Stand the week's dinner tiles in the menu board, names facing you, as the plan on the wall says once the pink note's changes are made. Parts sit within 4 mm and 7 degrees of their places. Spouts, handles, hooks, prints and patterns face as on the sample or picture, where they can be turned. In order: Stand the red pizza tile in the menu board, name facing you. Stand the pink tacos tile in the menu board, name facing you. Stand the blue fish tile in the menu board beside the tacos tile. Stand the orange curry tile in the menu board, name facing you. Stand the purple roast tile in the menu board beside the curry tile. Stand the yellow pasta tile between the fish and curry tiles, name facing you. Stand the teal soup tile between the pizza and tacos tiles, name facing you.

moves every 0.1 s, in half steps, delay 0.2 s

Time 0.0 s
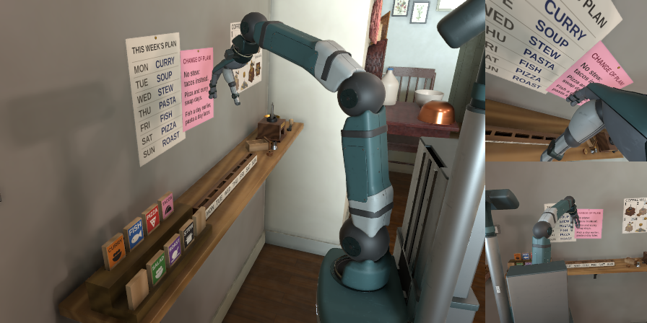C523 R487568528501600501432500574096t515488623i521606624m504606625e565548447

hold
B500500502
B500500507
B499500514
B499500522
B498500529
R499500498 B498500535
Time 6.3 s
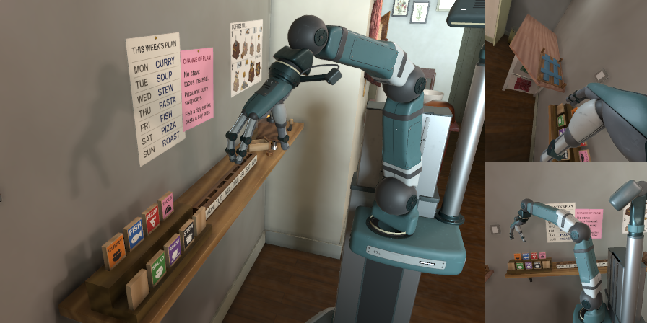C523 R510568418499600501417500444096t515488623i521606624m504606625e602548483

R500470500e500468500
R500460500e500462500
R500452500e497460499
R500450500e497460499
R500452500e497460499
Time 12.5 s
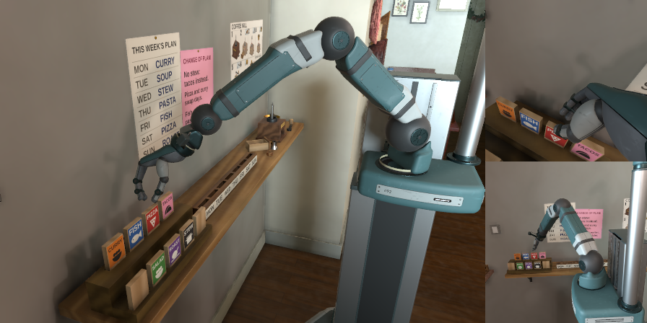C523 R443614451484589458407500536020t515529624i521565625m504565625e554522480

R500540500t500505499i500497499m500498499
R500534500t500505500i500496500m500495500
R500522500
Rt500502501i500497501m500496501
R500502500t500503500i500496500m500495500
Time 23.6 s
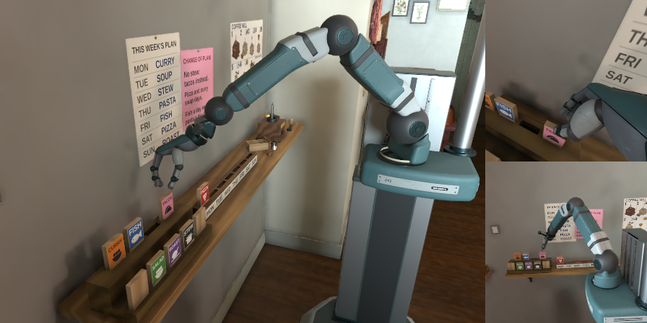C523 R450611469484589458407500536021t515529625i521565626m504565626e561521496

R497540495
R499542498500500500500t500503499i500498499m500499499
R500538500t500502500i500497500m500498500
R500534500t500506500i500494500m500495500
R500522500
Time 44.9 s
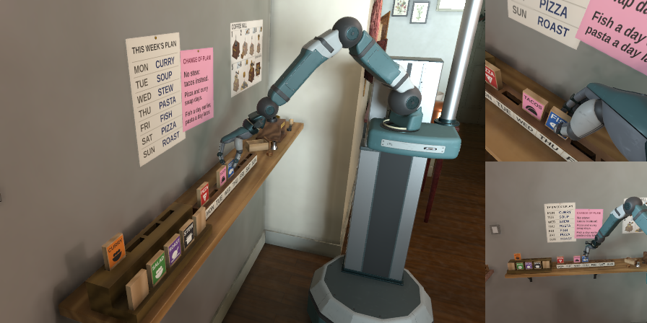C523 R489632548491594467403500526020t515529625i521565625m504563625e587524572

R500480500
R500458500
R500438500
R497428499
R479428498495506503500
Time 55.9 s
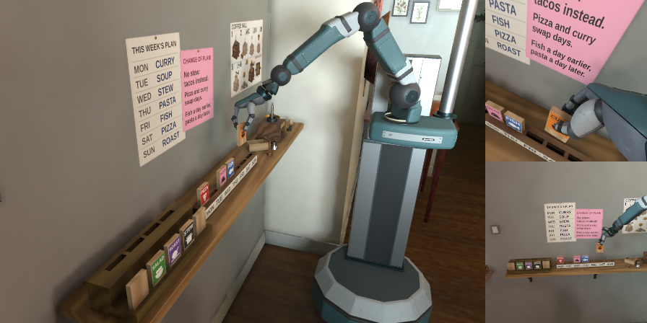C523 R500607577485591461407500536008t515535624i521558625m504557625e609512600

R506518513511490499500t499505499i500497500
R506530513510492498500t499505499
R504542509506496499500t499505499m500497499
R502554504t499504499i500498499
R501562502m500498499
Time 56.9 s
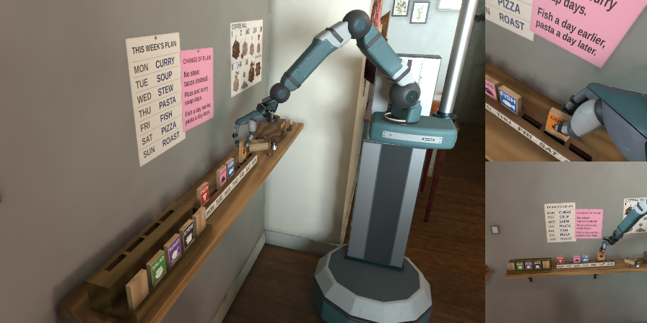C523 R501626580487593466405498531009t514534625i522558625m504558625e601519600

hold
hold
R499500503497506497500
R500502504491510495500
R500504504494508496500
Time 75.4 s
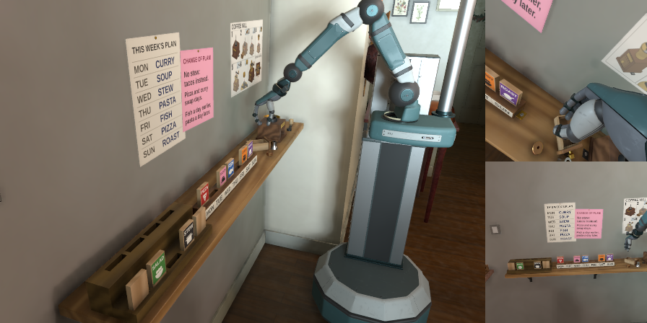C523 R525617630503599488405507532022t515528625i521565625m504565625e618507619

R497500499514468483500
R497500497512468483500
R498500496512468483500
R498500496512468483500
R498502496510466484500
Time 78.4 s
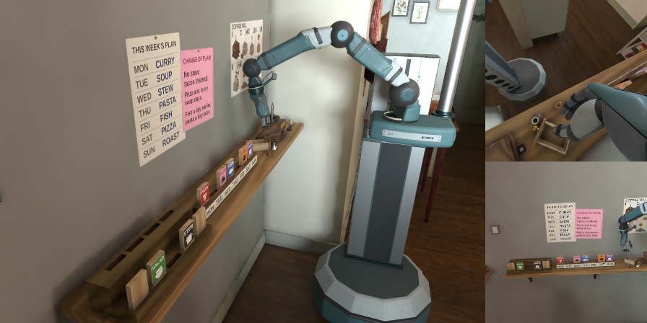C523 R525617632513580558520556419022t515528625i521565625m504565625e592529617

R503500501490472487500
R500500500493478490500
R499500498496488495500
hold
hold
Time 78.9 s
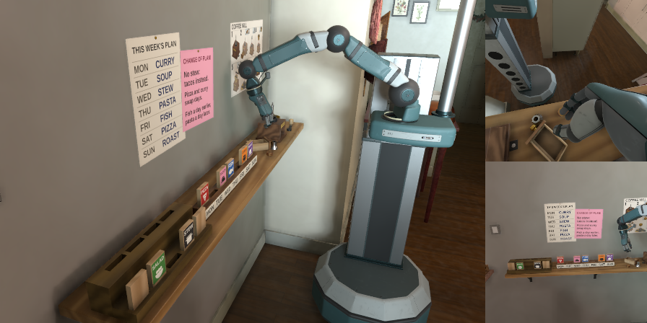C523 R525618632506584554546545424022t515528625i521565625m504565625e590533617

hold
hold
B503500500
B509500500
B516500500
B523500500
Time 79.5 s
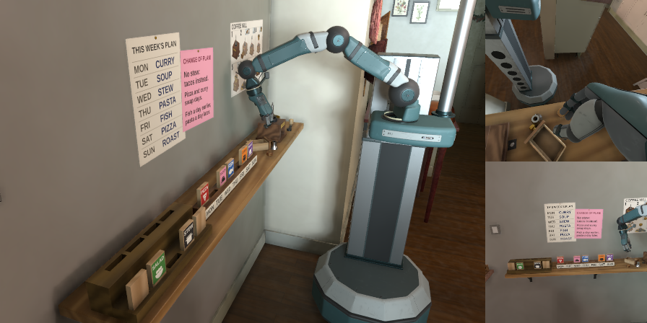C523 R525617630506584554546545424022t515528625i521565625m504565625e589533616

B529500501
B536500501
B542500500
B547500500
B551500500
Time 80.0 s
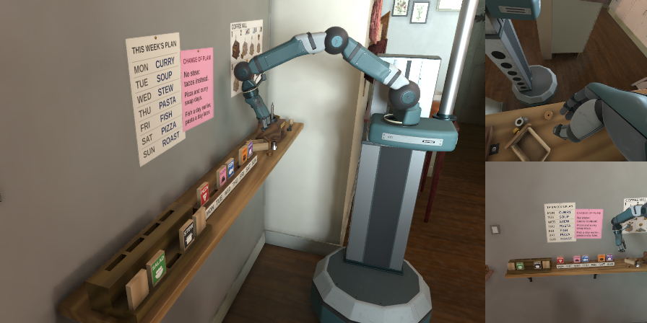C523 R519617614506584554546545424022t515528625i521565625m504565625e583533600

B556500500
B561500500
B565500500
B568500500
B569500500
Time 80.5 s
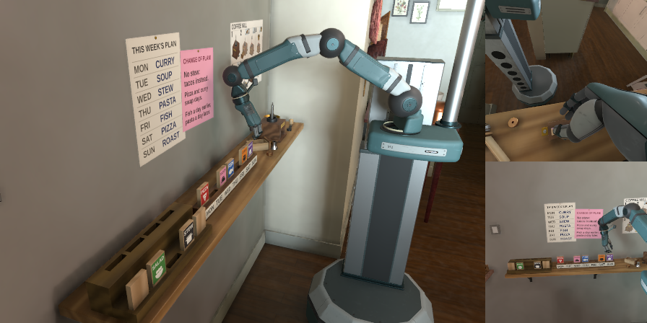C523 R510617588506584554546545424022t515528625i521565625m504565625e573533571

B571500500
B573500501
B574500501
B573500500
B573500500
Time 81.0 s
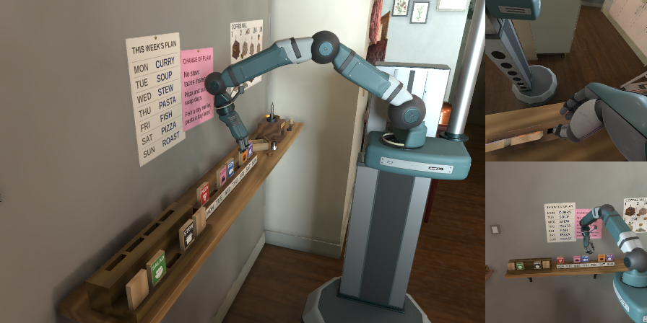C523 R495618548506584554547545424022t515528625i521565625m504565625e559533534

B572500500
B570500500
B567500500
B563500501
B560500501
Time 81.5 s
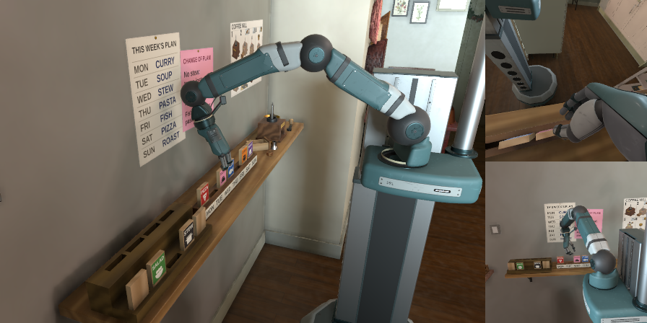C523 R483618516506584554547546424022t515528625i521565625m504565625e546533498

B556500500
B551500500
B546500500
B540500500
B535500500
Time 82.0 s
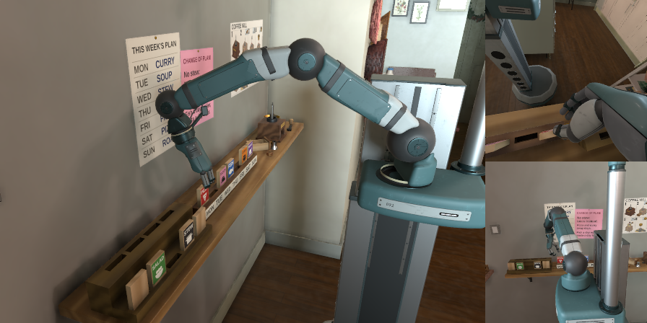C523 R472618487506584554547545424022t515528625i521565625m504565625e536533471

B528500500
B522500500
B515500500
B508500500
hold
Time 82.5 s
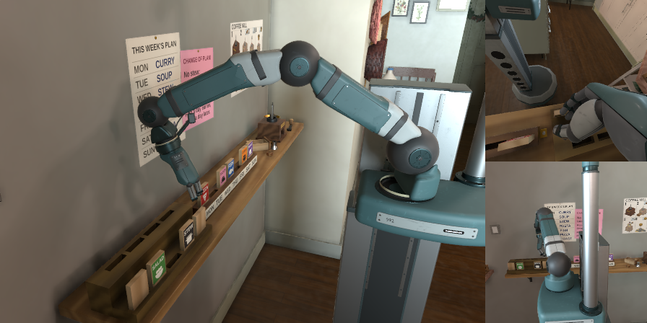C523 R467618472506584554547545424022t515528625i521565625m504565625e531533458

hold
R504502500496488495500
R505506497491478491500
R505508497488474488500
R507508497488472488500
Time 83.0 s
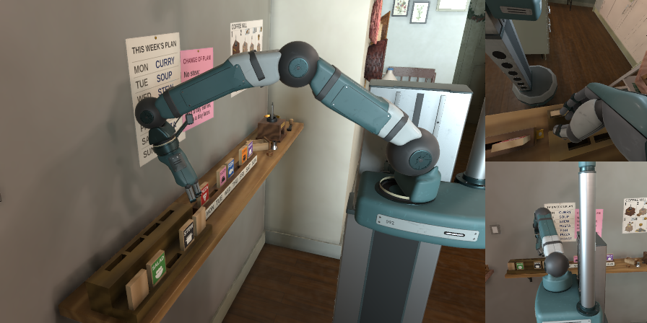C523 R467618471505585552554541427022t515528625i521565625m504565625e530534457

R507506497488472488500
R507506497485474487500
R506508499485474487500
R506508499485474487500
R505506497485476487500
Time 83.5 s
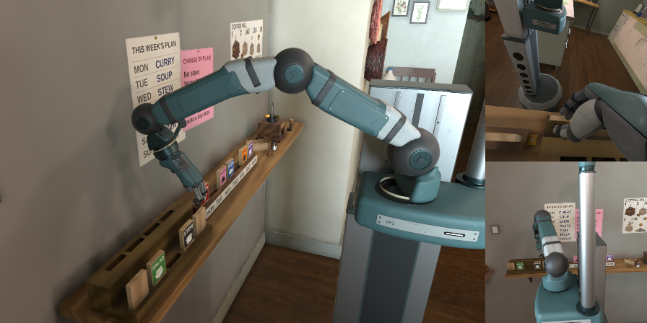C523 R469620470503590543573527438022t515528625i521565625m504565625e527538457

R507506497483476488500
R505506497482476489500
R506508499482476489500
R505508497482478489500
R505506497482480490500
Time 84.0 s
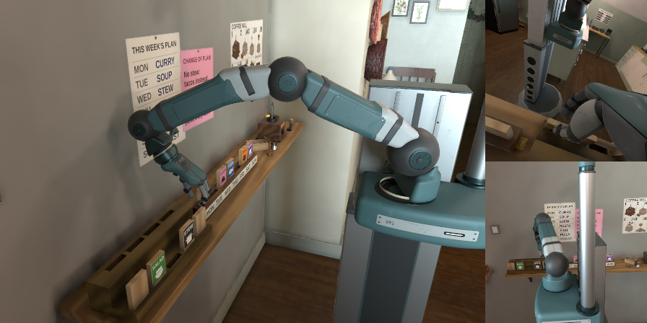C523 R470622469505596529588509454022t515528625i521565625m504565625e525543458

R504504498489486494500
hold
hold
hold
hold
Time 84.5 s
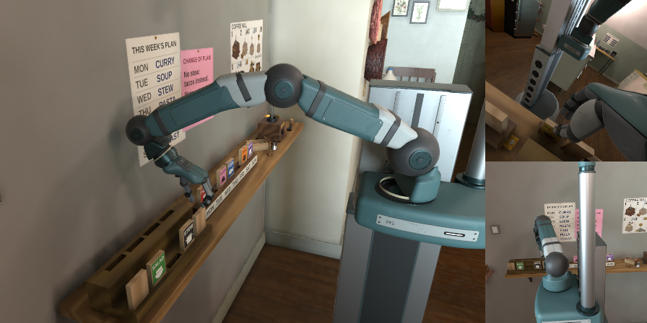C523 R471623469507598520594500465022t515528625i521565625m504565625e524545458

R499514498502502499500
R501528497
R499536498
R499536498t500502499
R500534500t500506499i500499500m500499500
R502530499t500506500i500497501m500495500
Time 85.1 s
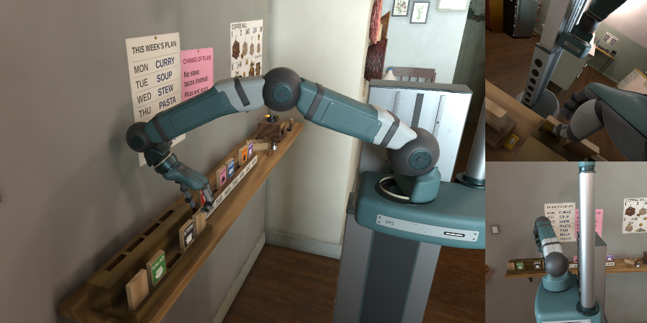C523 R471630468508597521593500464022t515528625i521565625m504565625e522548458

R500518500i500496500
R500508500t500503500i500495500m500495500
Rt500505500i500494500m500495500
Rm500495500
Rt500499500m500499500
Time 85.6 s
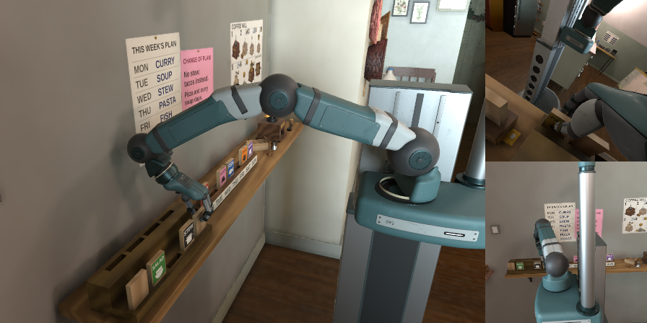C523 R471635468508597521593500464011t515534625i521561625m504560625e521551458

Rt500504498i500498499m500499499
Rt501509497i500496498m500498499
Rm500498499
R500498500i500495498m500497498
R500484500
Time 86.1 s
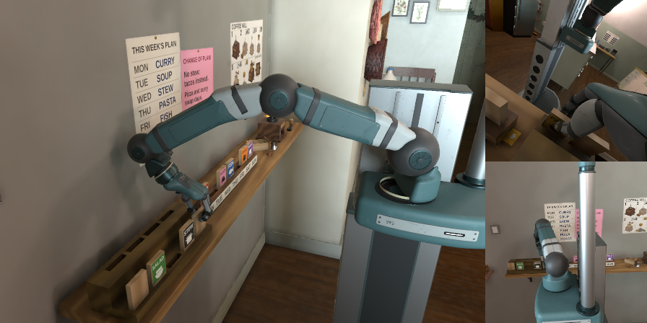C523 R471635468508597521593500464008t516536624i521559625m504559626e521551458

R500466500
R502448499m500497499
R500434500
R500422500506506504500
R501414497511514506500
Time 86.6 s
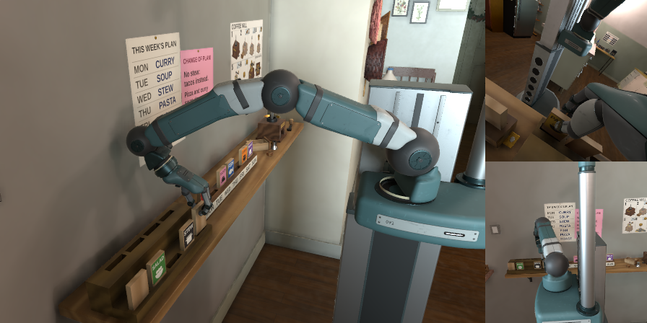C523 R471626468508597521593500464008t516535624i522558625m504558625e523546458

R503426497518520510500
R500448496519526513500
R497476495522528514500
R495492494520530515500
R492500493520530515500
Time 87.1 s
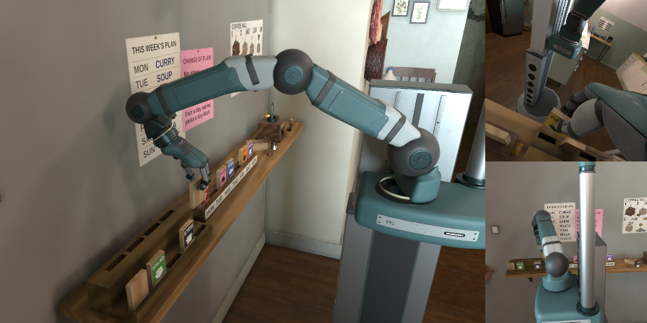C523 R471608468504594533586514450008t516535624i522558625m504558625e530535456

R492500493517530514500
R492500493517530514500
R492500493516530515500
R493500494514530516500
R491500495514532516500
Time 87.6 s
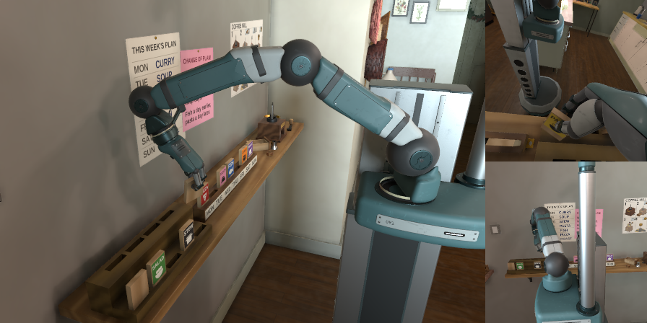C523 R469608466503587548565535433008t516535624i522558625m504558625e532531455

R491500495514534516500
R490500493512532516500
R490500493509532516500
R491500495509534516500
R491500495509534516500
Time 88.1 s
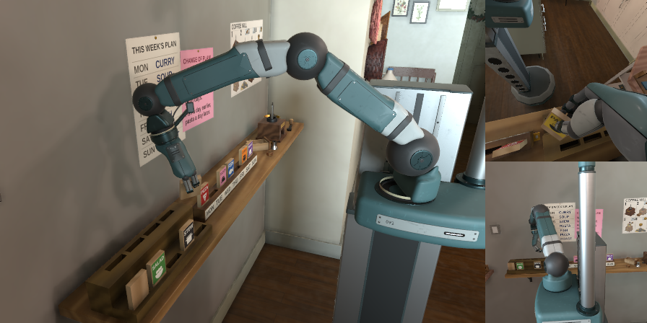C523 R467608465508581558534552422008t516535624i522558625m504558625e535527454

R491498495508534516500
R491498495508534516500
R491500495505534515500
R489500496505534515500
R491498495503534516500
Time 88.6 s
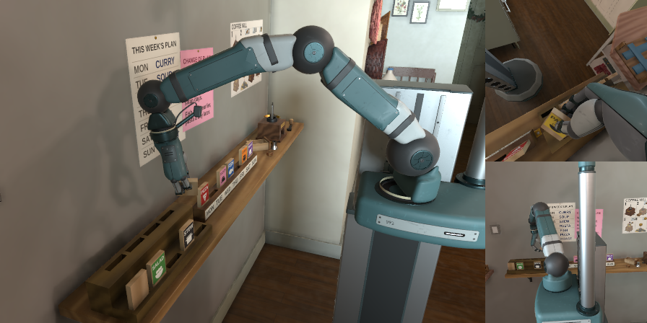C523 R464608463516579560500560420008t516535624i522558625m504558625e538524453

R491498495503534516500
R491498495502534514500
R489498496500536515500
R491498495499536516500
R492498497499534516500
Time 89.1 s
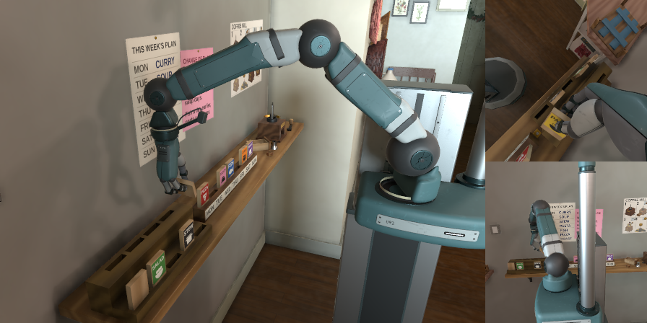C523 R462608462524580555466560427008t516535624i522558625m504558625e541521453

R492498497499534516500
R491500495496534515500
R491498495496534515500
R492498497494534516500
R494498496494534516500
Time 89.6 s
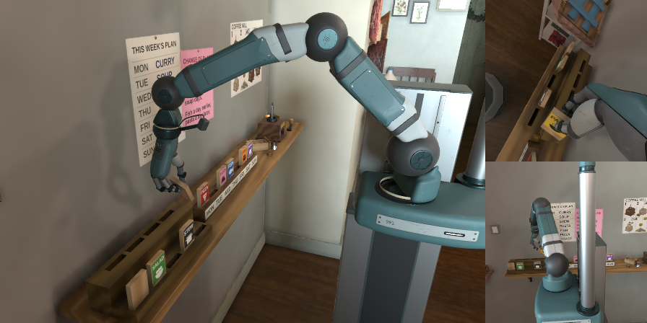C523 R460607460528585544436551442008t516535624i522558625m504558625e544518454

R491496495493534514500
R491498495491534515500
R492500497491534515500
R495498498490534516500
R495498498490534516500
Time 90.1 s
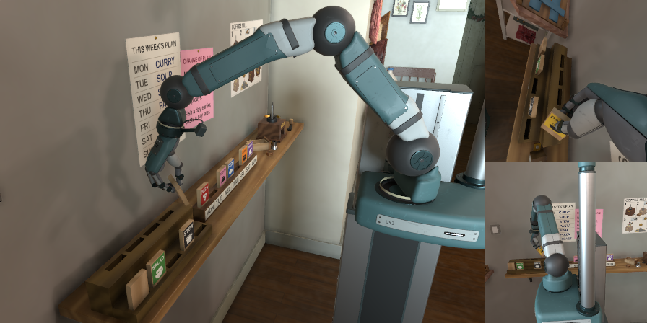C523 R458607459528591531416539461008t516535624i522558625m504558625e548514454

R494498496490532516500
R496498500488532517500
R501498502488532517500
R503498503487532515500
R502500504487530515500
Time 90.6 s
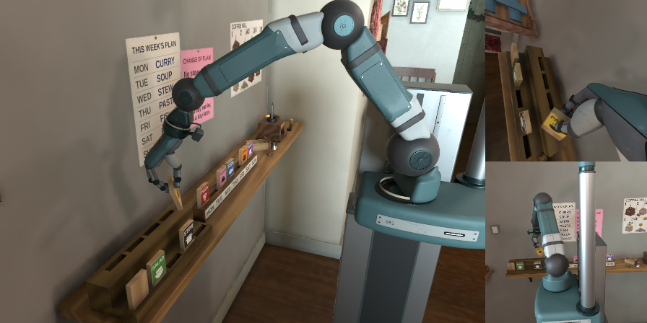C523 R456607458520597511403521489008t516535624i522558625m504558625e553511454

R502500504488526512500
R503500503490520511500
R501498502494512507500
R500498500
hold
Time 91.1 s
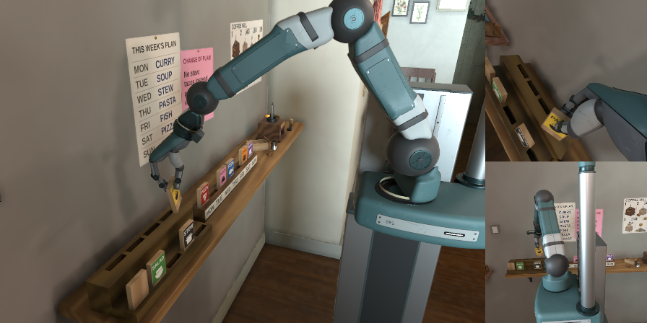C523 R456607458510599498401511508008t516535624i522558625m504558625e557509455

hold
hold
B496500500
B488500500
B478500500
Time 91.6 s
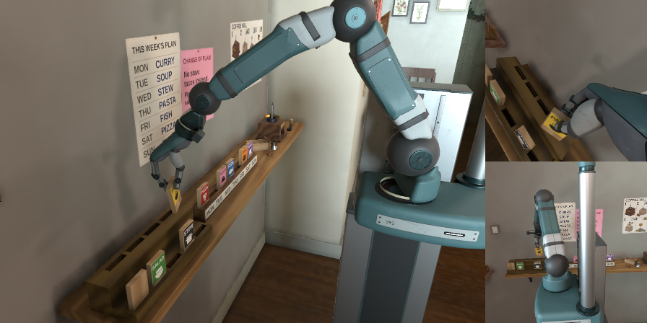C523 R456607458510599498401510508008t516535624i522558625m504558625e557509455

B469500500
B461500501
B454500501
B448500501
B442500501
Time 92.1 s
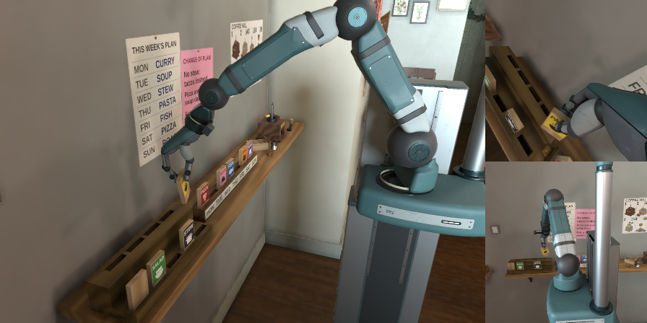C523 R463607477510599498401510508008t516535624i522558625m504558625e563509472

B437500501
B433500500
B431500500
B429500501
B429500501
